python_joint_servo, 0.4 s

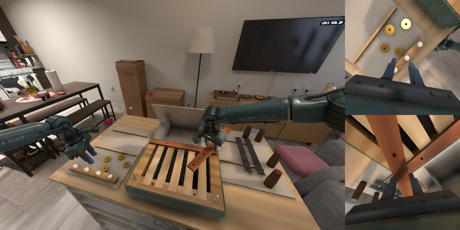R joints 107 29 -122 94 -93 71 -71, 528 -188 158, 20 -21 -96, 71 70 0, 35. L joints 88 69 -99 93 -85 70 -54, 474 379 133, 9 -16 -98, -96 -26 -5, 34. Torso joints 410. Base. Camera 119 1 581, 86 1 -52, 1 -100 0
right.servo_j([1.863, 0.509, -2.136, 1.636, -1.629, 1.237, -1.234])
right.gripper.move(0.035)
left.servo_j([1.529, 1.211, -1.730, 1.618, -1.476, 1.224, -0.934])
left.gripper.move(0.034)
torso.move(0.410)
base.move(0.000, 0.000, 0.000)

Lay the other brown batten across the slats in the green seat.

right.servo_j([1.871, 0.339, -2.097, 1.688, -1.535, 1.350, -0.749])
right.gripper.move(0.000)
left.servo_j([1.435, 1.275, -1.743, 1.658, -1.449, 1.049, -0.728])
torso.move(0.411)
